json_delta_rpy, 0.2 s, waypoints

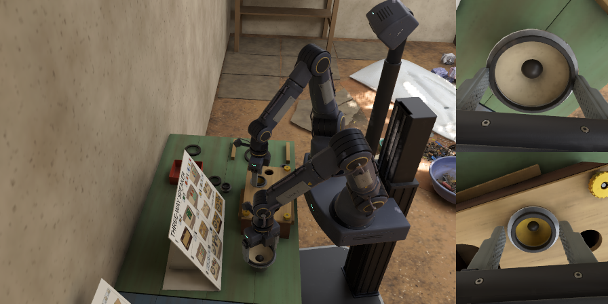R 376 -65 119, 0 0 -100, -44 -90 0, 64. L 426 271 88, 0 0 -100, -93 -36 0, 99. Base. Camera 655 1145 1209, -10 -78 -61, -99 13 1

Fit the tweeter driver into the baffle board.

{"right": {"position": {"x": 28.5, "y": -13.8, "z": 10.0}, "rotation": {"roll": 0.1, "pitch": -0.1, "yaw": 0.1}}, "left": {"position": {"x": -1.3, "y": -9.9, "z": 50.0}, "rotation": {"roll": 0.1, "pitch": -0.3, "yaw": 0.0}, "grip": 0.81}, "base": {"forward": -0.1, "left": -0.4, "turn_left": 0.0}}
